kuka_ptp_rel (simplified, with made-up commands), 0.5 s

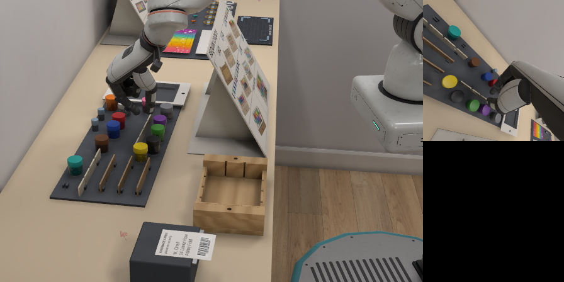R joints -6 41 80 -51 54 28, 749 -14 82, -27 -23 -94, 92 -35 -18, 1, tips 21 50 176, 23 83 178, 9 62 105, -14 57 94, -30 55 85. Torso joints 523. Base. Camera 801 1549 859, -13 -86 -49, -99 13 2

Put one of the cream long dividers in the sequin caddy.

PTP_REL {A1 1.29, A2 -0.62, A3 1.49, A4 3.36, A5 -3.35, A6 0.50}
GRIP(1.5)
